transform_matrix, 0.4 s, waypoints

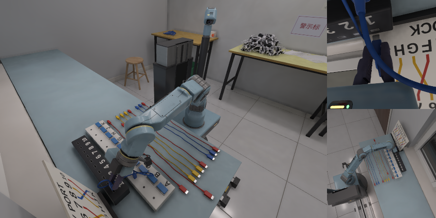R 211 -717 74, 0 -60 -80, 100 0 0, 15. Base. Camera 478 -782 555, -55 58 -60, 72 70 2
matrix: 0.001 1.000 0.001 0.211 0.801 0.000 -0.598 -0.717 -0.598 0.001 -0.801 0.074; gripper: 0.015
base: 0.000 0.000 0.000

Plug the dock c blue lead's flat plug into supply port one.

matrix: -0.005 1.000 -0.006 0.210 0.801 0.001 -0.598 -0.717 -0.598 -0.008 -0.801 0.062; gripper: 0.000
